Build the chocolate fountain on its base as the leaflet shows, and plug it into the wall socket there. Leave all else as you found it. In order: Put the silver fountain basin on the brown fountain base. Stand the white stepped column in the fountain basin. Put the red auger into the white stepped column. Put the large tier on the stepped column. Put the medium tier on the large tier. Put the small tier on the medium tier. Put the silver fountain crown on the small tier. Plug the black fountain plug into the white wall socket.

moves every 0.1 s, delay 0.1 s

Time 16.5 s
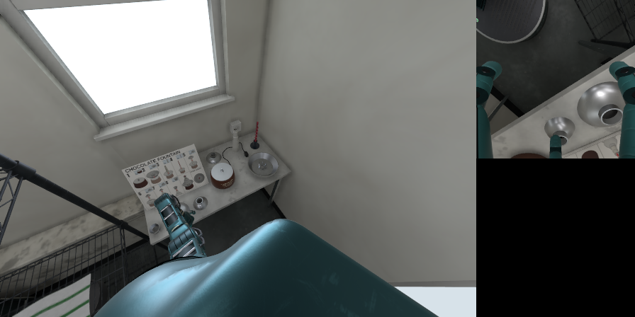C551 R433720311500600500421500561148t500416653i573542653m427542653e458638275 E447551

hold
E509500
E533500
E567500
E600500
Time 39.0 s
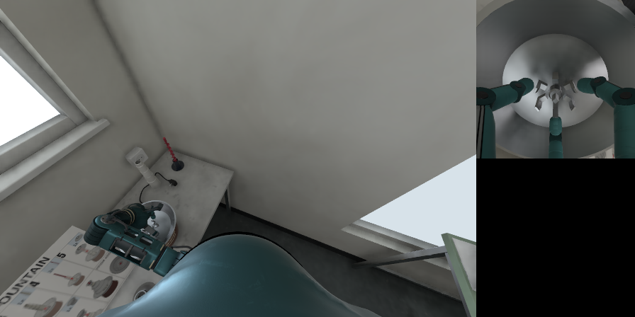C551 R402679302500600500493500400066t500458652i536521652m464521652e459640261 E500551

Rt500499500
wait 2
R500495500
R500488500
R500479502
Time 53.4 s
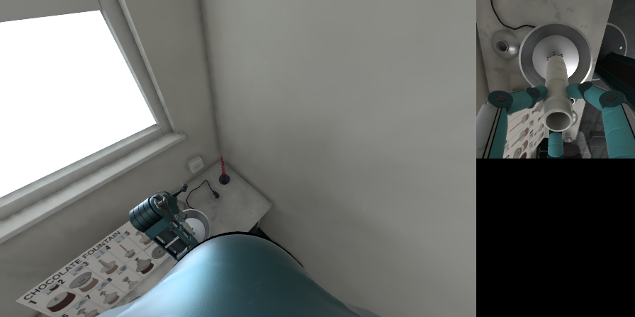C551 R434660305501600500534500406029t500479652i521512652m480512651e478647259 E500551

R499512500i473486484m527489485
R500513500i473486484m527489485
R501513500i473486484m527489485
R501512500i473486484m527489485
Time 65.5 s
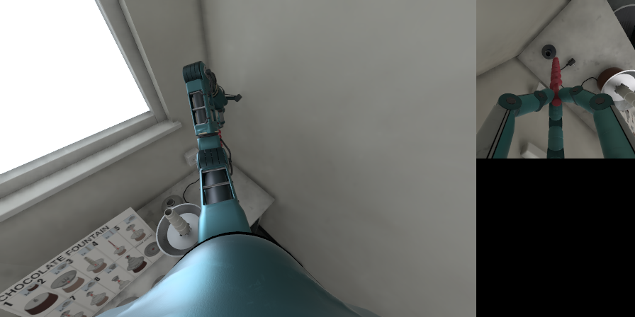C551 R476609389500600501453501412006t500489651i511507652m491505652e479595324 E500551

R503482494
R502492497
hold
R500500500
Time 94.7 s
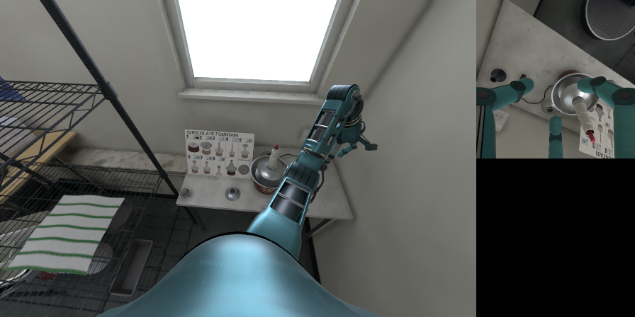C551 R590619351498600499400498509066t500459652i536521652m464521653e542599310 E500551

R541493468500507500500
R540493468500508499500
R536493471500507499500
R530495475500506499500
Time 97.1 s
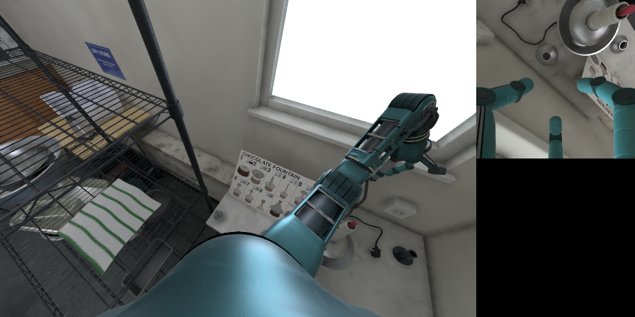C551 R617615329498600498403499526066t500459652i536521652m464521653e559592295 E500551

R502498493
hold
hold
hold
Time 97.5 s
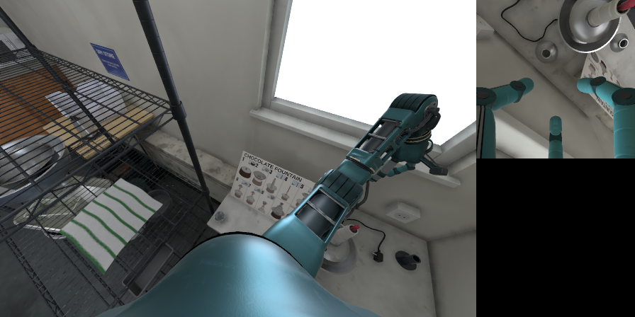C551 R617614329498600499403499526066t500459652i536521652m464521653e558592300 E500551

hold
R499501502 B500500500
R500504499e500504500
R501509497e500510500
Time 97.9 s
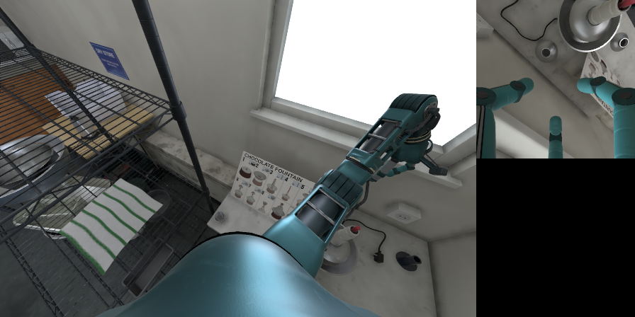C551 R617614329498600499403499526066t500459652i536521652m464521653e559592298 E500551

R500515498e500515500
R500519501e500519500
R500524502e499522500
R500524501e499523500
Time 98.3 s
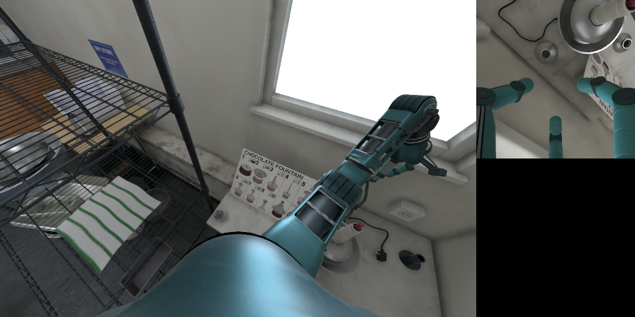C551 R617615329498600499403499526066t500459652i536521652m464521653e559591298 E500551

R500522500e500522500
R500522499e500523500
R500524499e500524500
R499523500e500523500
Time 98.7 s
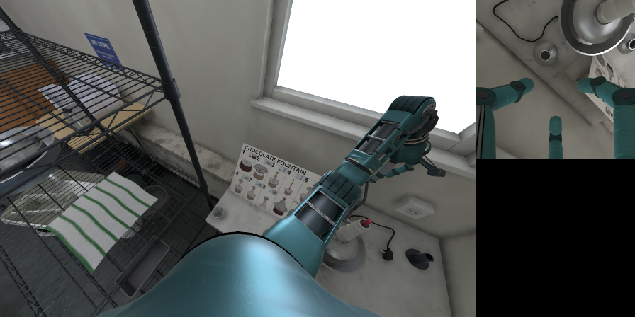C551 R617616329498600499403499526066t500459652i536521652m464521653e559592298 E500551

R499522501e500522500
R500522500e500522500
R500522499e500522500
R500520499e500520500
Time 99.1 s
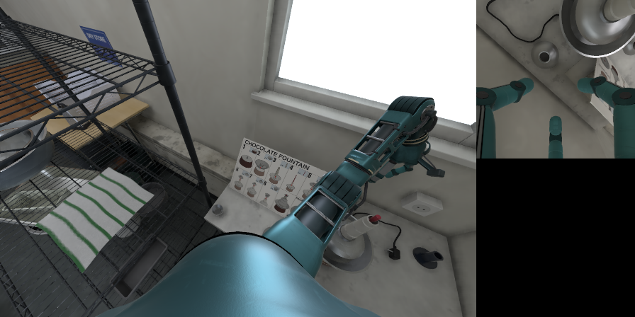C551 R617616329498600499403499526066t500459652i536521652m464521653e558592298 E500551

R500518500e500519500
R500519501e500520500
R500522500e500522500
R500521500e500522500
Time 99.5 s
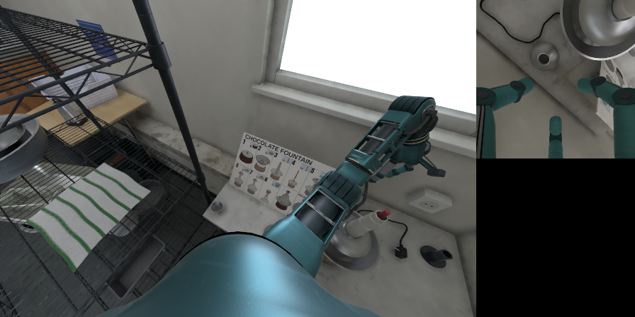C551 R617616329498600499403499526066t500459652i536521652m464521653e559592298 E500551

R500522500e500522500
R500522500e500522500
R499522500e500522500
R499520500e500521500
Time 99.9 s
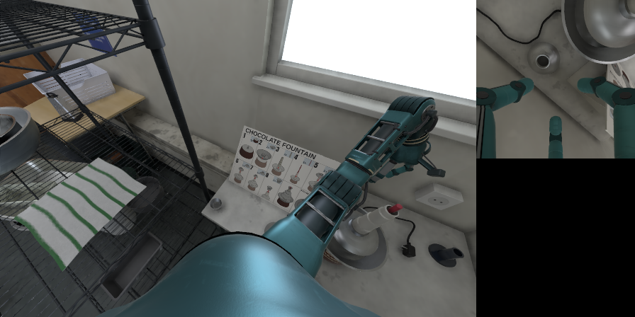C551 R617616329498600499403499526066t500459652i536521652m464521653e559592298 E500551

R500517500e500518501
R500513500e501515501
R500507500e501509501
hold
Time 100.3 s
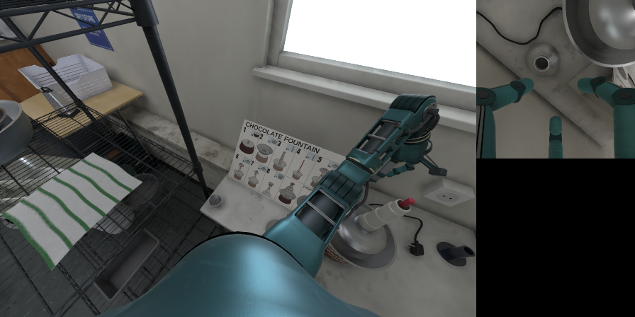C551 R617614329498600499403499526066t500459652i536521652m464521653e559592298 E500551

hold
hold
hold
R501504500500498500500
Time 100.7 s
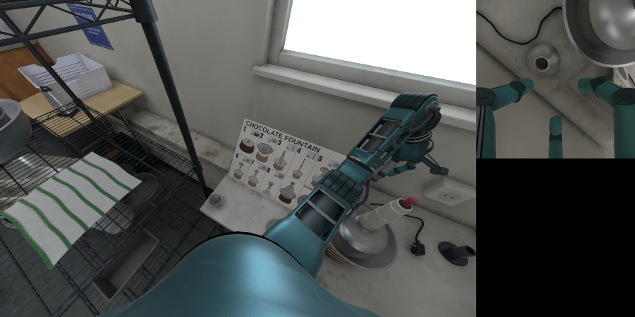C551 R617614329498600499403499526066t500459652i536521652m464521653e559592298 E500551

R503508501500496500500
R506515501500492500500
R509521501500488500500
R511528501501485500500
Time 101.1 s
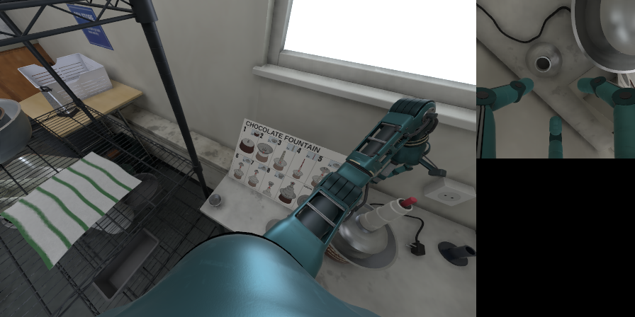C551 R619618329498600498401499517066t500459652i536521652m464521653e559594297 E500551

R513532502501483499500
R513535502501482499500
R513533501501482499500
R511530501501484499500
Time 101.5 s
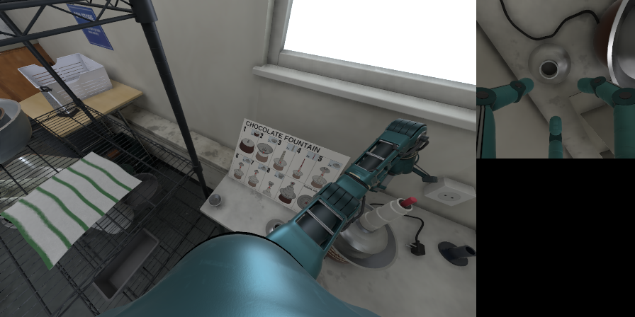C551 R624632330499600499400499492066t500459652i536521652m464521653e559600293 E500551

R509525501501486499500
R506518500501490499500
R504511500501494499500
hold
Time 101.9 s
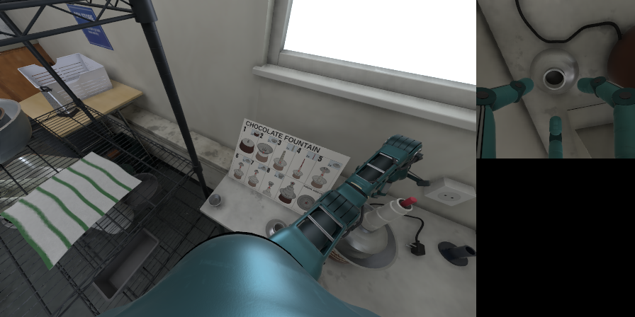C551 R628641330500600500403500474066t500459652i536521652m464521653e559603290 E500551

hold
hold
R499504501
R499510501
R498518502
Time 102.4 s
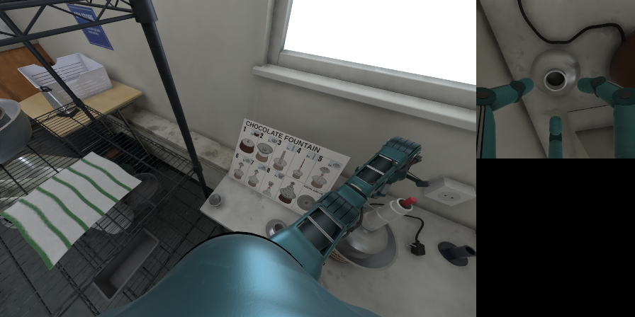C551 R628643330501600500404500473066t500459652i536521652m464521653e559604289 E500551

R497525504
R496531504500500501500
R497531503
R498526502
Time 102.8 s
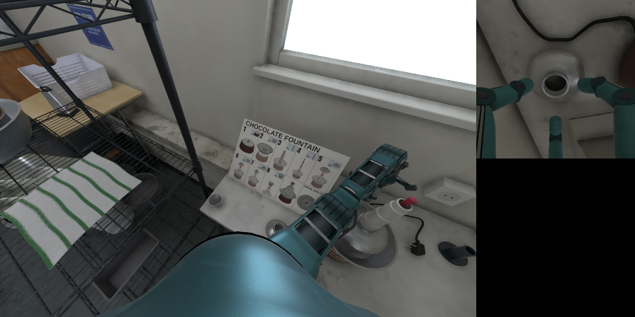C551 R627653332500600500404500473066t500459652i536521652m464521653e557607289 E500551

R499520501
R500512500
R500506500
R500502500
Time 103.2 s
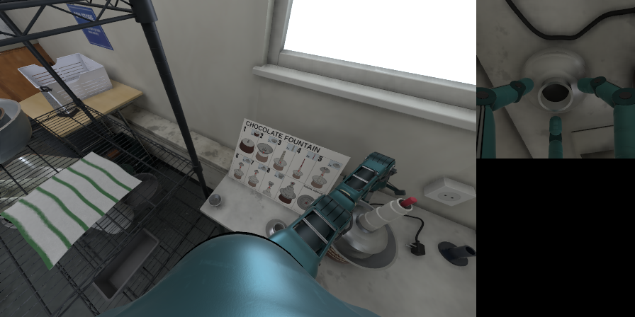C551 R626662332499600500404499473066t500459652i536521652m464521653e556609289 E500551

hold
Rt500503500i498499500m503498500
Rt500505500i496497500m505497500
Rt500505500
